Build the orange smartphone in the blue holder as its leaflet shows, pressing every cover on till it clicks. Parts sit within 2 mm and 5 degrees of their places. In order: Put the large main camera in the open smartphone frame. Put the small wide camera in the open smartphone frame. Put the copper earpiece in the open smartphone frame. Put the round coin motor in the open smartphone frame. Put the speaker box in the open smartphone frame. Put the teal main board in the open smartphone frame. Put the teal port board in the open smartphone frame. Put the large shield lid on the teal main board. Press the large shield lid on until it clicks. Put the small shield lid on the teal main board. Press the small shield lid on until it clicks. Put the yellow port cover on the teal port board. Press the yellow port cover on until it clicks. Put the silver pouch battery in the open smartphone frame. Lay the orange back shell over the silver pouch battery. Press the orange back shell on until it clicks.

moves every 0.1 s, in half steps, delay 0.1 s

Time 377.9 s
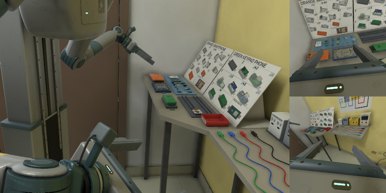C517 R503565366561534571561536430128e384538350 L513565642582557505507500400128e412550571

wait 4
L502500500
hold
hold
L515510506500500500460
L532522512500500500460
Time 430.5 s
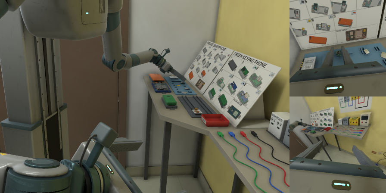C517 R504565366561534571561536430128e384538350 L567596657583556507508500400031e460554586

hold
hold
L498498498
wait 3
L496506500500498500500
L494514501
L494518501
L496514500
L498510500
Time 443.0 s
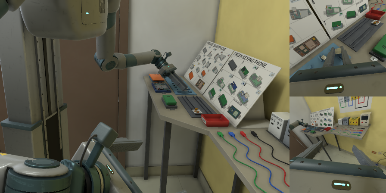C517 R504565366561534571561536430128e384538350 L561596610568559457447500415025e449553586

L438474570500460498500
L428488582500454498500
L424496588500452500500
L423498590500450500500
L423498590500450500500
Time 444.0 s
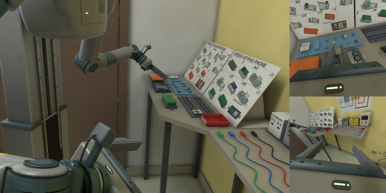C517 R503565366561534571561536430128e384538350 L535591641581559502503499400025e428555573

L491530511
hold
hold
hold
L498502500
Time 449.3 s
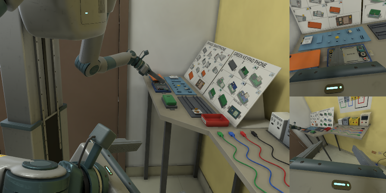C517 R503565365562534571561536430128e384537350 L534598644582557508509501400000e430557570

hold
hold
L498514498
L498496498497500508527
L500472498
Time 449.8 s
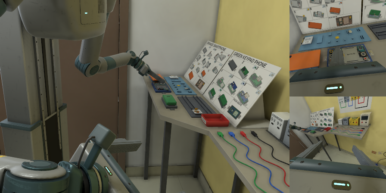C517 R503565365561534571561536430128e384538350 L533598644582556508510501400000e430558570

L506452497499504506500
L515448492502516504500
L524466485504530503500
L533484478507540505500
L539494475507546505500
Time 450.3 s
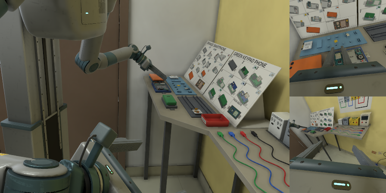C517 R503565366561534571561536430128e384538350 L535592643580560503503501400027e429555575

L543498474507548505500
L543500474507548505500
L543500472507548505500
L543500472507548507500
L543498472509548507500
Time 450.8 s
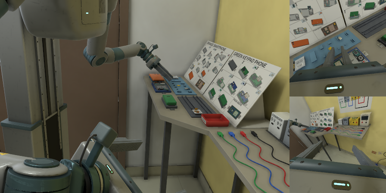C517 R503565366561534571561536430128e384538350 L544591638575563480470506405027e436549589

L543498472509548505500
L541500473508548503500
L541500473508548503500
L539498475510548501500
L539498475510548501500
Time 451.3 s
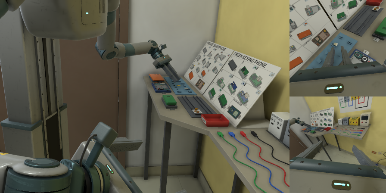C517 R503565366561534571561536430128e384538350 L554592631561567458437510423027e449542601

L539498475510548501500
L539498475510546501500
L539498475510546501500
L535500477508544501500
L530510482508536501500
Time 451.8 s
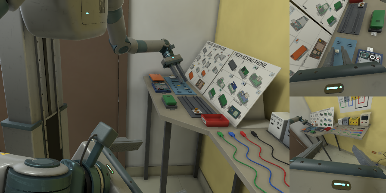C517 R504565366561535571561536430128e384538350 L562592626545571445415515450027e466535608

L521520489506524501500
L512526497504514500500
L506522499
L502514500
L500506500
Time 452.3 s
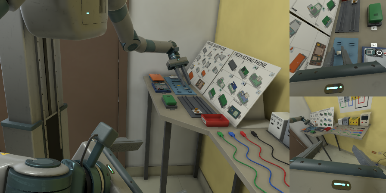C517 R504565366561535571561536430128e384538350 L566596624536572441408516463027e478531610

hold
hold
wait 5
L496496499
hold
hold
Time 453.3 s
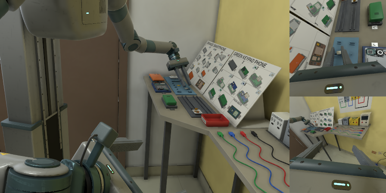C517 R504565366561535571561536430128e384538350 L566597624536572441409516463027e479531609

hold
L496504500498500500500
L496512500496498500500
L496516500
L498514500
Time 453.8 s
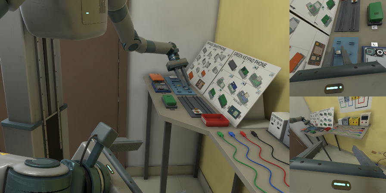C517 R504565366561535571561536430128e384538350 L566598624537572441409515462027e479531609

L498510500500500500500
hold
hold
hold
L498498500500500500491
hold
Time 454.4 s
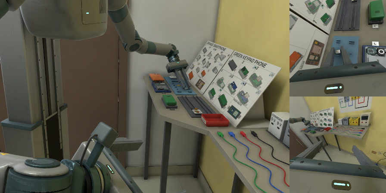C517 R504565366561535571561536430128e384538350 L566600624537571440409515462027e481531609

hold
hold
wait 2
L496478499
L494458499500498500500
L484446504500490500500
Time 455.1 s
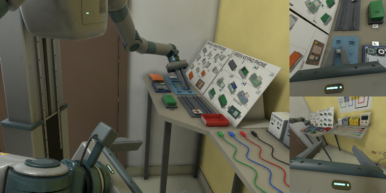C517 R504565366561535571561536430128e384538350 L566600624536571440409515462020e480531609

L475448507498480500500
L461464513496468502500
L454480518494458503500
L448492521494452503500
L446496523494450503500
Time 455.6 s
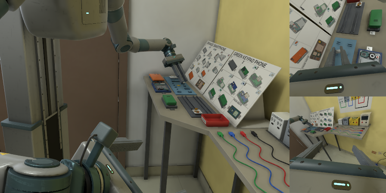C517 R503565366561535571561536430128e384538350 L561591626544572446415513448020e466534609

L445496525494450503500
L445496525494450503500
L443498525494450503500
L445498525494450503500
L445498525494450503500
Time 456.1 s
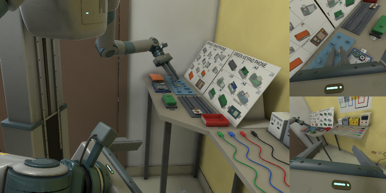C517 R503565366561535571561536430128e384538350 L550591632559571462439509421020e446541602

L445498525494450501500
L445498525494450501500
L445498525494450499500
L443498525494450499500
L443500525494450499500
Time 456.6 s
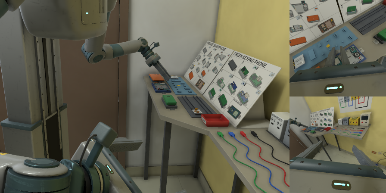C517 R503565366561534571561536430128e384538350 L539590637568571482470505405020e431546591

L445500525494450501500
L447502525494454501500
L458514519496462500500
L469528514496474500500
L483534508498486500500
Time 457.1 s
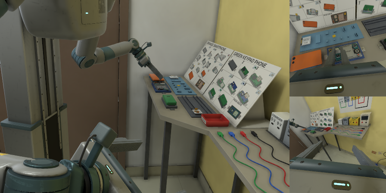C517 R503565366561534571561536430128e384538350 L528591642571571503503500400020e423551579

L493530505
L498518502
hold
L500504500
hold
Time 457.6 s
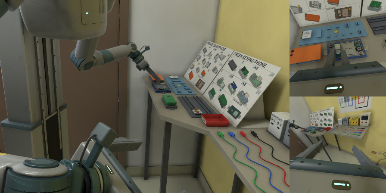C517 R503565366561534571561536430128e384538350 L526596643570571506510500400020e423552576

hold
hold
hold
hold
hold
L500500500
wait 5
L502502500499500506500
L502506502500498514500
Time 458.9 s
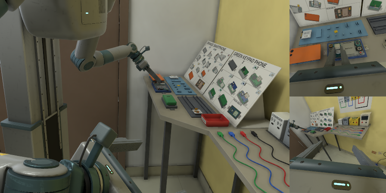C517 R503565366561534571561536430128e384538350 L526597643570571506510500400020e423553575

L502508502498498518500
L502508502498498518500
L500508502
L500508500
hold
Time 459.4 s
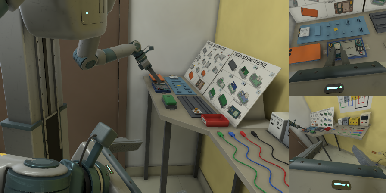C517 R503565366561534571561536430128e384538350 L527598643562578506511500401020e425551579

L498504500500500500504
hold
hold
hold
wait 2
L500490500
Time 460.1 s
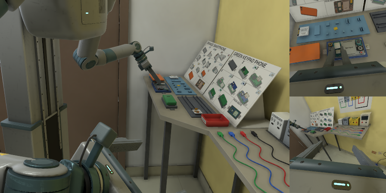C517 R503565366561534571561536430128e384538350 L527599643562578506511500401024e425551579

L500484500
hold
hold
L500498500
hold
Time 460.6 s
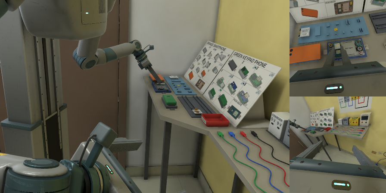C517 R503565366561534571561536430128e384538350 L527597643562578506511500401024e425551580

L500500500500500500476
hold
hold
hold
L500502500
L500510500
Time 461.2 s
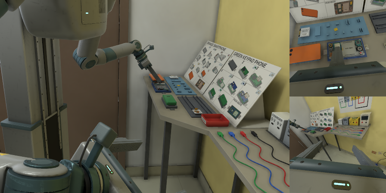C517 R503565366561534571561536430128e384538350 L527597643562578506511500401000e425551580

L500512500
hold
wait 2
L498510500
L498516500
L498524500
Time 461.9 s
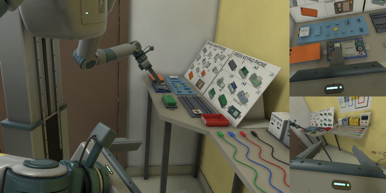C517 R503565366561534571561536430128e384538350 L527598643562578507511500401000e425551579

L498528500
L498528500
hold
hold
L498510500
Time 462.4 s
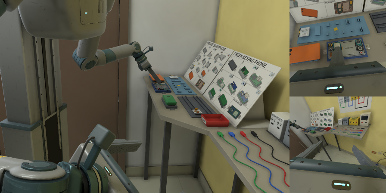C517 R503565365562534571561536430128e384537350 L527599643564577507511501401000e425552579

L498492500
L500468500
L500440498
L499412480500504500500
L500404456500510500500
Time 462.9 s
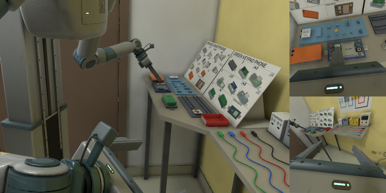C517 R504565366561535571561536430128e384538350 L527595643562578507511500401000e424551580

L502422421498518498500
L505448393496526497500
L506470372495530495500
L505478362495532495500
L507482360495532495500
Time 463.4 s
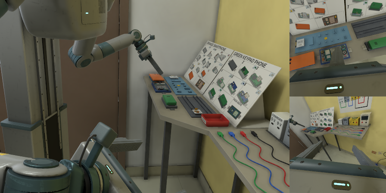C517 R503565366561534571561536430128e384538350 L527580624564577497496499400000e419549579

L506482358493532495500
L507484360493532493500
L507484360493532493500
L505484360495532493500
L505484360495532495500
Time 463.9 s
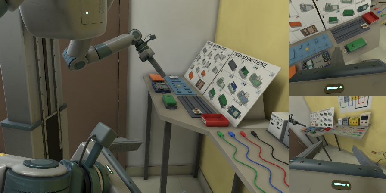C517 R503565366561534571561536430128e384538350 L528577598564574482477496403000e414551571

L505482360495534495500
L505482360493534495500
L505482360493532495500
L505484360493532495500
L505482362495532495500
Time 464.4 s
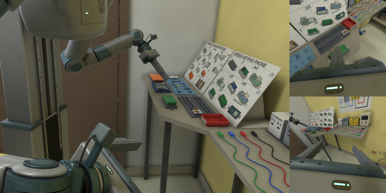C517 R503565366561534571561536430128e384538350 L529573567560571464453495412000e413552566

L505482362495532495500
L505482362495532495500
L505482362495532495500
L505482362495532495500
L505482362493532495500
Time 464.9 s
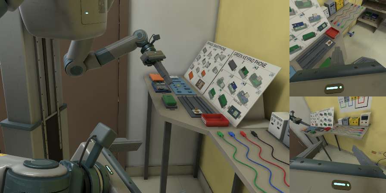C517 R503565366561534571561536430128e384538350 L530570538553568449435495424000e416556561

L503482365493532495500
L503482365493532495500
L503482365495532495500e558530462
L505482362495532495500e563532456
L505482364495532495500e567530453
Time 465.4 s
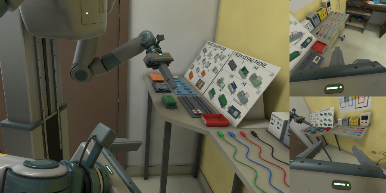C517 R503565366561534571561536430128e384538350 L531567509543564436420495441000e425561555

L503482365495532495500e570528451
L503480365495532495500
L503480365495532495500
L503480365495532495500
L503482367495532495500
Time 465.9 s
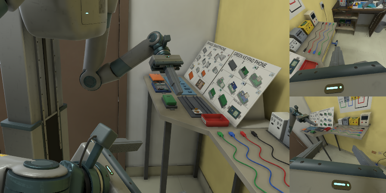C517 R503565365561534571561536430128e384538350 L532563481530561426408497460000e439567544

L502482371495530495500
L501484381495528495500
L500484405496524497500
L499488430496518497500
L499492460498510498500
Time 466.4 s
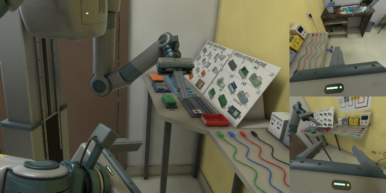C517 R504565365561534571561536430128e384538350 L532560457518558421402499478000e454570532

hold
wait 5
L499498504
hold
hold
B500501501
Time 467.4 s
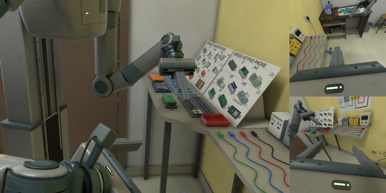C517 R503565365561534571561536430128e384538350 L532559452514557419402500482000e457570529

B500502506
L499500504 B501504513
B501507520
B501510526
B501512532
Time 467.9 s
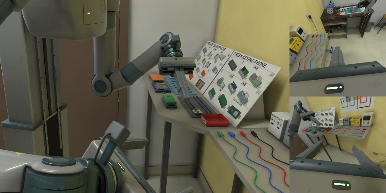C517 R508565370559534573564536432128e389538350 L533560458517557420402500479000e455570532

B501515538
B501517544
B502518549
B502520555
B502522560
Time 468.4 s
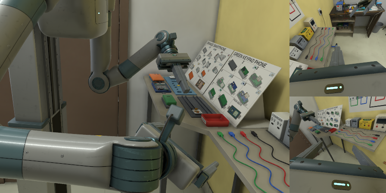C517 R526565392547534581573536443128e411538354 L537560483530557424407500464000e449570544

B502524564
B501526568
B501527572
B502528576
B502529578
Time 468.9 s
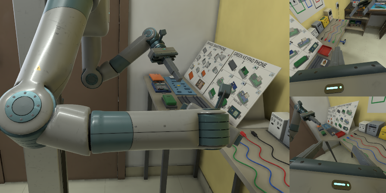C517 R547565433525534591585536463128e446538368 L536560523548557433419500442000e435570560

B501530580
B501530581
B502530583
B502531583
B502531583
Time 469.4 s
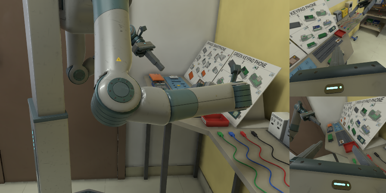C517 R559565488496534594593536491128e482538395 L520560571566557451440500420000e412570575

B501531583
B501530582
B502530580
B502529577
B502528575
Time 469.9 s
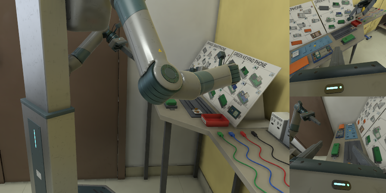C517 R552565545467534588591536520128e508538433 L489560612578557474469500405000e386570582

B501527572
B501525568
B502524564
B502522560
B501520555
